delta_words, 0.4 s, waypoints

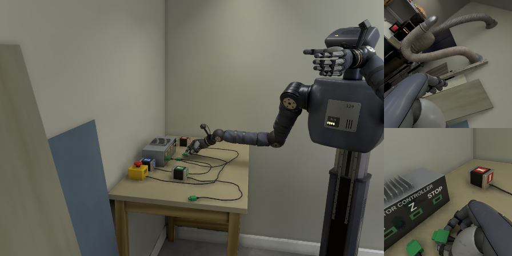R -14 587 1755, -67 70 -23, -32 0 95, 9, tips 16 29 124, 15 63 125, 7 44 65, -10 41 58, -22 41 52. L 358 7 961, -100 -2 7, 7 -14 99, 96, tips 15 12 123, 21 -106 124, 4 -106 125, -13 -107 122, -28 -104 102. Base. Camera 614, 1 24 97, 100 -2 0

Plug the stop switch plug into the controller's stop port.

R left 8 up 21 away 22 cw 14 close 9t501510497i502490497m500501498r500503498l500501499 L right 0 B500500500
